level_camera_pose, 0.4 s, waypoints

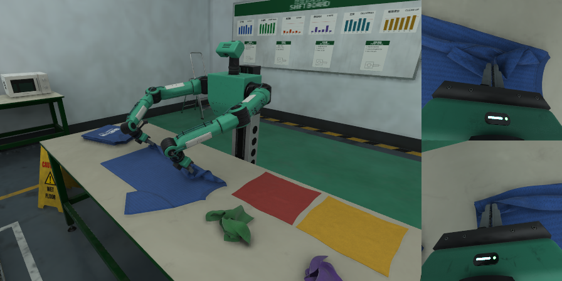R -388 614 1473, 48 71 52, 73 1 -69, 4. L -102 609 1101, 40 81 43, 73 0 -68, 4. Base. Camera 1459, 0 37 93, 100 0 0
R403653618548571552573501431004 L475652525540581543573500432004 B500500500

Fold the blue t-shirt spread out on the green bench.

R403654618548571552573501431001 L474654525541581543573500431002
